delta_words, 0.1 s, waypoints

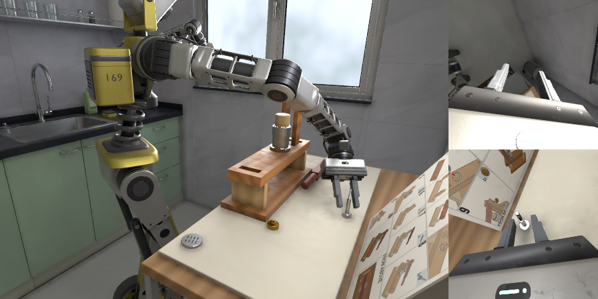R 335 373 684, -4 71 -71, -100 0 6, 32. L -70 78 1422, 33 90 27, 88 -40 25, 58. Camera 421, 0 31 95, 100 -1 0

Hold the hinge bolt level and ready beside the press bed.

R down 2 near 3 ccw 1 L right 0
